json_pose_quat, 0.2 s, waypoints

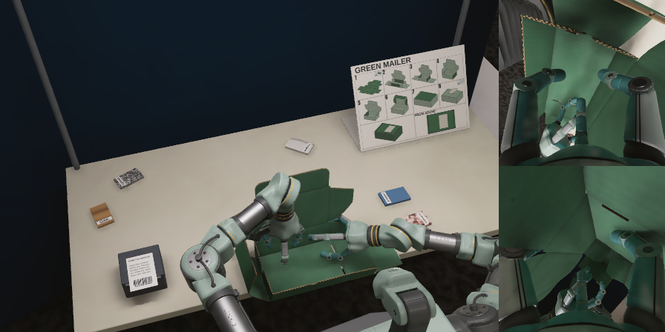R 558 -114 63, 58 72 -38, -81 56 -18, 95, tips 0 -55 147, 46 30 147, -49 28 147. L 525 22 118, -1 1 -100, 73 68 0, 59, tips 0 36 146, 31 -18 146, -33 -21 148. Base. Camera -369 395 1409, 67 -22 -70, -35 -93 -4
{"right": {"position": [0.558, -0.114, 0.063], "rotation": [0.525, -0.428, 0.711, 0.189], "gripper": 0.095, "thumb": [0.000, -0.055, 0.147], "index": [0.046, 0.030, 0.147], "middle": [-0.049, 0.028, 0.147]}, "left": {"position": [0.525, 0.022, 0.118], "rotation": [0.005, -0.400, -0.917, -0.002], "gripper": 0.059, "thumb": [0.000, 0.036, 0.146], "index": [0.031, -0.018, 0.146], "middle": [-0.033, -0.021, 0.148]}, "base": [0.000, 0.000, 0.000]}

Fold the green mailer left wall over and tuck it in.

{"right": {"position": [0.559, -0.114, 0.059], "rotation": [0.530, -0.431, 0.708, 0.182], "gripper": 0.104, "thumb": [0.000, -0.056, 0.146], "index": [0.060, 0.028, 0.145]}, "left": {"position": [0.498, 0.076, 0.177], "rotation": [-0.093, -0.324, -0.937, 0.090], "gripper": 0.057, "middle": [-0.031, -0.019, 0.147]}}
